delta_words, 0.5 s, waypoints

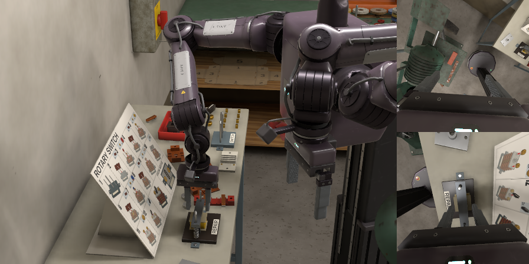R -20 986 1396, -1 100 -5, -99 0 14, 44. L 185 622 913, 0 100 0, -27 0 96, 110. Base. Camera 1068, -1 47 88, 100 2 0

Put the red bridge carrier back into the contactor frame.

R right 28 up 35 away 71 tipaway 2 cw 47 tipright 2 L away 1 B500500500
